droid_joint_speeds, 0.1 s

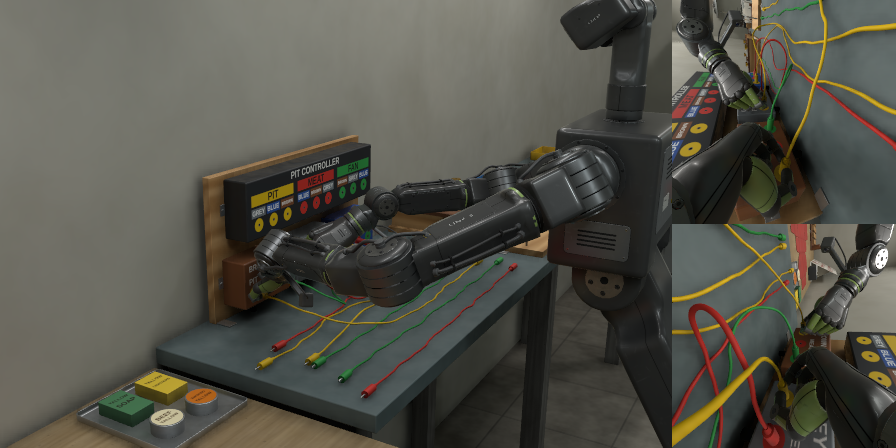R joints 62 12 -71 64 60 -33 -57, 652 51 61, 70 1 -71, -1 100 1, 2, tips 21 34 107, 18 58 107, 6 45 63, -10 43 56, -22 42 51. L joints 59 43 -66 68 107 -37 -108, 656 232 61, 72 -1 -70, 2 100 0, 3, tips 19 -34 107, 18 -58 107, 7 -45 63, -10 -43 56, -22 -42 51. Torso joints 468. Base. Camera -276 1438 653, 50 -82 -28, -85 -52 0

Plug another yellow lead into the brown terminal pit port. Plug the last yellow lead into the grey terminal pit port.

[0.00, 0.00, 0.00, 0.00, 0.00, 0.00, 0.00, 1.00, 0.000, 0.000, 0.000, 0.000, 0.000, 0.000, 0.000, 0.000, 0.000, 0.000, 0.000, 0.000, 0.000, 0.000, 0.000, 0.00, 0.00, 0.00, 0.00, 0.00, 0.00, 0.00, 1.00, 0.000, 0.000, 0.000, 0.000, 0.000, 0.000, 0.000, 0.000, 0.000, 0.000, 0.000, 0.000, 0.000, 0.000, 0.000, 0.000, 0.000, 0.000, 0.00]
